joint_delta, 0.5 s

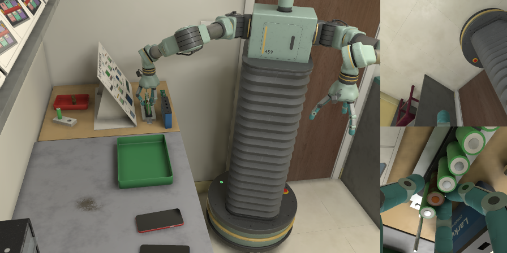R joints 99 20 116 113 74 71 -82, 241 -565 68, 0 0 -100, -35 94 0, 19, tips 0 -32 148, 9 5 146, -8 5 146. L joints 98 36 -86 91 -126 122 -76, 534 198 258, 0 0 -100, 0 -100 0, 142, tips 0 82 147, 71 -41 147, -71 -41 147. Torso joints 483. Base. Camera 1718 -140 929, -83 -13 -54, -17 98 3

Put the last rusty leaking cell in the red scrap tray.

R500500500500500500500481t500513499i495497499m504497498 B500500500
